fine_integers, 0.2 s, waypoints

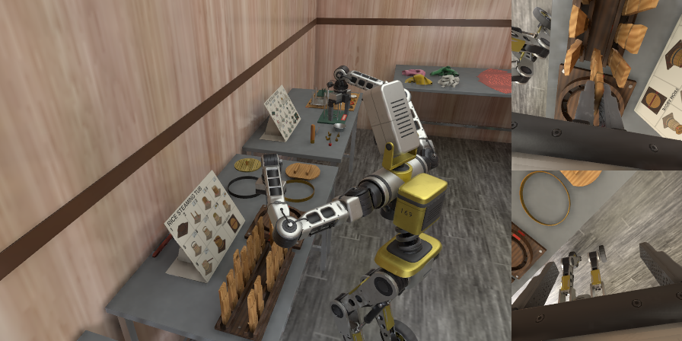R 516 -232 402, 0 0 -100, 0 -100 0, 110. L 337 381 234, 0 0 -100, 86 51 0, 8. Base. Camera -597 1200 1117, 68 -54 -50, -64 -76 -4
51624,-23183,40209,31406,-4,16,11000,33732,38108,23418,-15481,-27327,37,815,0,0,0

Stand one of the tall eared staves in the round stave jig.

51533,-23290,40224,31417,5,10,11000,43907,23808,23165,-2324,-31323,-139,0,-70,-10,1
